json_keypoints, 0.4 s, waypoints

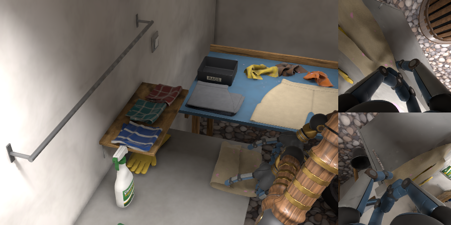R 315 -250 918, 62 18 -76, 74 17 65, 114, tips 0 -20 177, -25 0 112, 0 114 177, 17 0 145. L 343 -24 928, 40 -11 -91, -91 -20 -37, 114, tips 0 12 177, -26 0 110, 0 -122 173, 17 0 141. Base. Camera 279 1205 2206, 27 -76 -59, -95 -32 -1
{"right": {"points": [240.3, -270.9, 1009.1, 265.3, -261.3, 874.4, 364.7, -238.4, 960.7], "thumb": [0.0, -19.7, 177.1], "index": [-25.0, 0.0, 111.9], "middle": [-0.3, 113.5, 177.4], "ring": [17.4, 0.2, 144.7]}, "left": {"points": [295.1, -11.1, 1037.6, 282.2, -37.4, 903.3, 403.5, -11.2, 953.2], "thumb": [0.0, 11.6, 176.6], "index": [-25.9, 0.1, 109.9], "middle": [0.0, -121.8, 173.0], "ring": [16.8, 0.2, 141.0]}, "base": [0.0, 0.0, 0.000]}

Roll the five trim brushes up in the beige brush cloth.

{"right": {"points": [234.8, -283.7, 999.6, 270.4, -265.0, 868.4, 365.4, -266.0, 961.4], "thumb": [0.0, -19.6, 177.1], "index": [-25.9, 0.0, 114.0], "middle": [-0.2, 113.2, 177.5], "ring": [25.4, 0.2, 134.0]}, "left": {"points": [294.6, -10.9, 1038.1, 281.7, -37.3, 903.9, 403.2, -11.0, 953.8], "thumb": [0.0, 11.2, 176.7], "index": [-26.3, 0.0, 113.4], "middle": [0.0, -121.5, 173.3], "ring": [24.1, 0.2, 130.4]}}
